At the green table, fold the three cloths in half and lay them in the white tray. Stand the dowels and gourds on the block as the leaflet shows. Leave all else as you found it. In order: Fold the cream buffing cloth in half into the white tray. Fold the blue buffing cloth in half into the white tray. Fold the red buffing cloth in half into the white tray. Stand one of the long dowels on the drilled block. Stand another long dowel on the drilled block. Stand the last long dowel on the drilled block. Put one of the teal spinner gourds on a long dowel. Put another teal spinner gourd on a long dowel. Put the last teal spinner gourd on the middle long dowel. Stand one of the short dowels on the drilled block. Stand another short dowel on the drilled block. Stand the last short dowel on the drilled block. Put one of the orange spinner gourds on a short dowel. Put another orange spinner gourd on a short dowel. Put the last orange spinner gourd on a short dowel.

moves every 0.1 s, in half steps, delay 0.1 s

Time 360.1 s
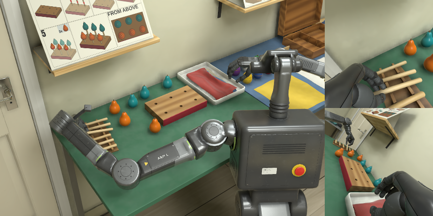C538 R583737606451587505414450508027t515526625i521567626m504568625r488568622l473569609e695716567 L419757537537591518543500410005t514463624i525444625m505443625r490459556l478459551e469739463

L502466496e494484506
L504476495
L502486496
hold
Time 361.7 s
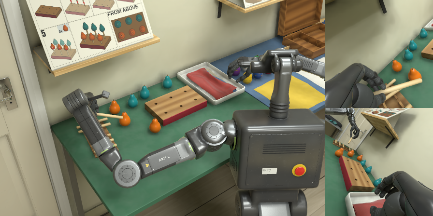C538 R583737606451587504414450508027t515526625i521567626m504568625r488568622l473569609e695716567 L433733540516597520519517403005t514463624i525444625m505443625r490457556l478459551e469737462

L551462524511522524500
L552466526511522524500
L553466527509522523500
L555468528509520523500
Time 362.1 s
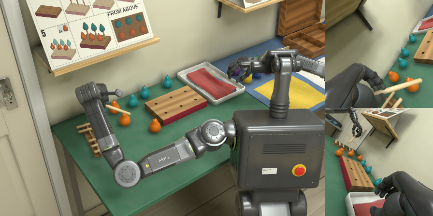C538 R583737606451587505414450508027t515526625i521567626m504568625r488568622l473569609e695716567 L442726545503597525500525403005t514463624i525444625m505443625r490457556l478459551e469738462

L556470530509520523500
L559472531510522525500
L557476532510522525500t505473488i496515494e496496509
L557478532510522522500e496494509
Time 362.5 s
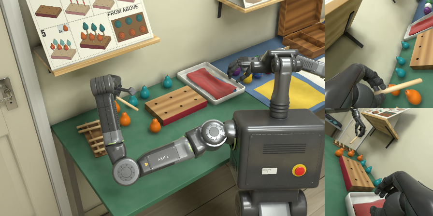C538 R583737606451587505414450508027t515526625i521567626m504568625r488568622l473569609e695716567 L453721552490594532480529406005t514463624i525444625m505443625r490457556l478459551e468738465

L560482532510522522500e495494512
L563486533509522523500e494494510
L562490536509522523500
L560494537509522523500
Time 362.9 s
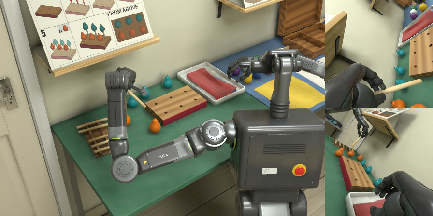C538 R583738606451587504414450508027t515526625i521567626m504568625r488568622l473569609e695716567 L465718559480590539461530413005t515463624i524444626m505443625r490457556l478459551e467736467

L560494537511522524500
L563498537510520525500
L564500539509520523500
L566500543509522523500
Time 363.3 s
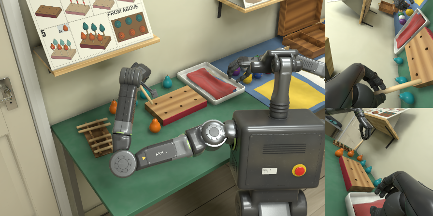C538 R583737606451587505414450508027t515526625i521567626m504568625r488568622l473569609e695716567 L477717568472583548444527422005t515463624i524444626m505443625r490457556l478459551e466735471

L564498544510522525500
L565498545510522525500
L565498545510522522500
L566500547510520522500
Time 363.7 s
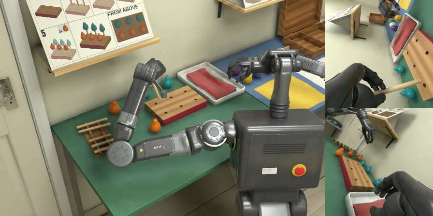C538 R583737606451587505414450508027t515526625i521567626m504568625r488568622l473569609e695716567 L490717578467574558428520433005t515463624i524444626m505443625r490457556l478459551e464731478

L567500549510520525500
L567500549510522525500
L567498549510522525500
L565498548510522522500
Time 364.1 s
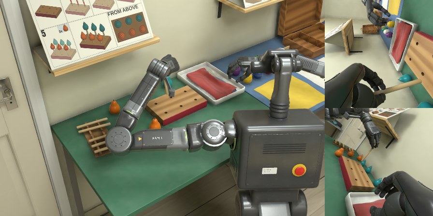C538 R583737606451587505414450508027t515526625i521567626m504568625r488568622l473569609e695716567 L503717589464564568416511446005t515463624i524444626m505443625r490457556l478459551e462725487

L565500548509520520500
L563508549505512513500
L564514551
L560522548
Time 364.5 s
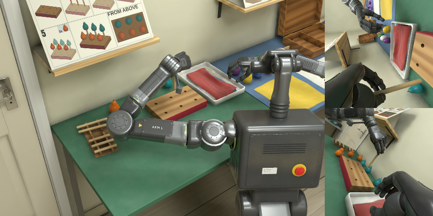C538 R583737606451587505414450508027t515526625i521567626m504568625r488568622l473569609e695716567 L516718600465557574410502456005t515463624i524444626m505443625r490457556l478459551e462717500

L556528546
L544526537
L531518526
L518508511
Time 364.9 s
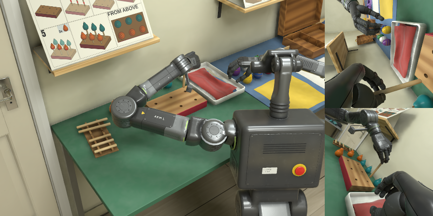C538 R583737606451587505414450508027t515526625i521567626m504568625r488568622l473569609e695716567 L526724610465557574410503456005t515463624i524444626m505443625r490457556l478459551e465712512

L507500500
hold
hold
hold
L502502499
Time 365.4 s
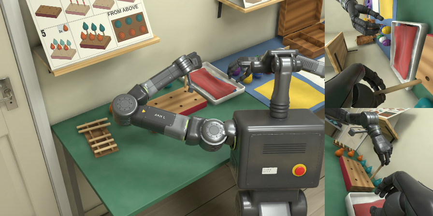C538 R583737606451587505414450508027t515526625i521567626m504568625r488568622l473569609e695716567 L528725611465557575410503456005t515463624i524444626m505443625r490457556l478459551e466711514

L501506497
L502508496
L502508496498500501500
L502508496
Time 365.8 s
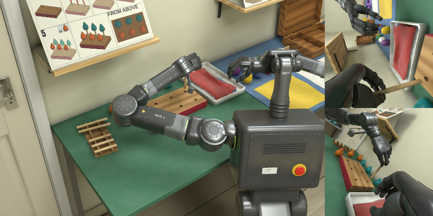C538 R583737606451587505414450508027t515526625i521567626m504568625r488568622l473569609e695716567 L528726611465557575410503456005t515463624i524444626m505443625r490457556l478459551e465711514

L502508496
hold
hold
Li496516493m500512494
